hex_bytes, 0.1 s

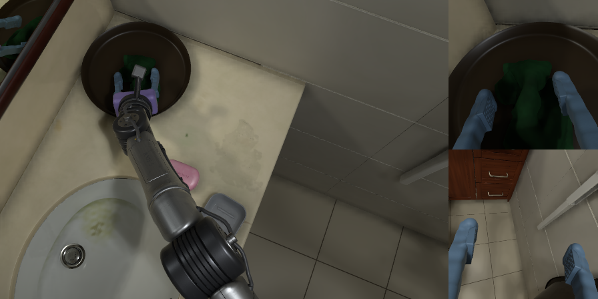R 623 782 -31, -47 66 58, 71 -12 70, 100. L -177 883 446, -12 53 84, 99 0 14, 68. Camera 933, 3 95 30, 100 -3 0

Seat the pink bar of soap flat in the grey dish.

80080080080080080000083C8157768478007CE486
